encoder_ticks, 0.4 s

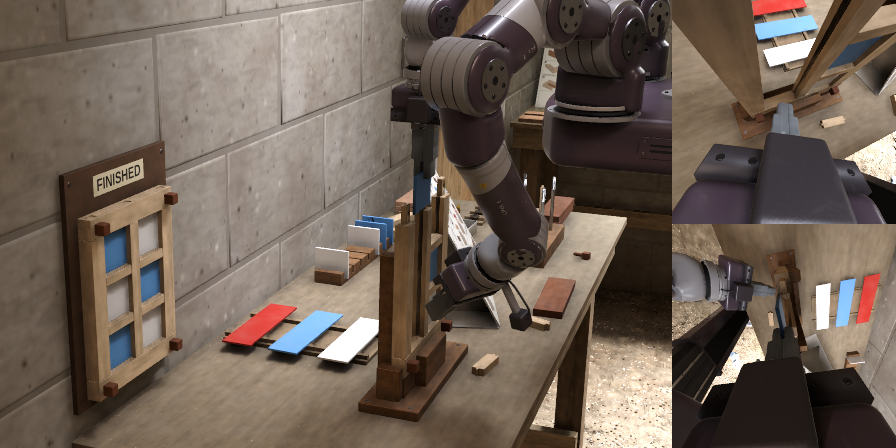R joints -60 54 -12 93 -1 45 -29, 297 225 360, 0 -1 -100, 100 -1 0, 4. L joints 67 74 31 114 -64 -54 -50, 263 251 151, 63 -37 -68, -50 -86 1, 0. Torso joints 942. Base. Camera -145 1703 710, 35 -89 -27, -93 -37 1
1362,2666,1912,3104,2042,2564,1718,4,2807,2886,2397,3350,1321,1434,1481,0,942,0,0,2048

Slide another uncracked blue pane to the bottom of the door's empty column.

1371,2686,1918,3088,2040,2553,1710,0,2807,2886,2397,3350,1322,1434,1480,0,942,0,0,2048
